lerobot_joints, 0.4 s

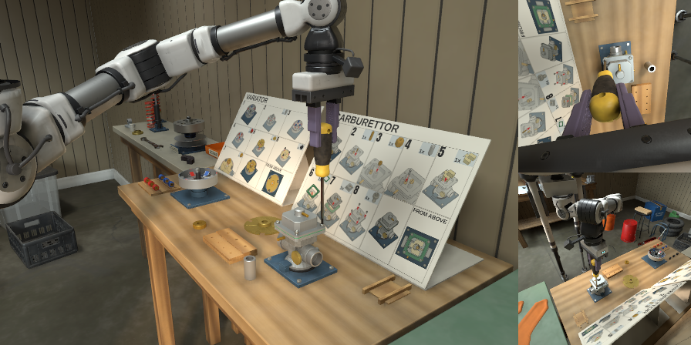R joints -43 105 77 88 76 103 31, 775 -24 276, 1 0 -100, -98 -20 -2, 31. Torso joints 646. Base. Camera 341 -644 462, 41 85 -32, 90 -44 -3
{"j1.pos": -43.5, "j2.pos": 104.9, "j3.pos": 76.5, "j4.pos": 88.2, "j5.pos": 75.9, "j6.pos": 103.0, "j7.pos": 30.6, "grip.pos": 28, "t1.pos": 646.1, "forward.pos": 0.0, "left.pos": 0.0, "turn_left.pos": 0.0}

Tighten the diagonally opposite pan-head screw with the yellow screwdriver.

{"j1.pos": -43.4, "j2.pos": 105.9, "j3.pos": 77.6, "j4.pos": 88.1, "j5.pos": 74.9, "j6.pos": 102.3, "j7.pos": 82.4, "grip.pos": 20, "t1.pos": 645.6, "forward.pos": 0.0, "left.pos": 0.0, "turn_left.pos": 0.0}
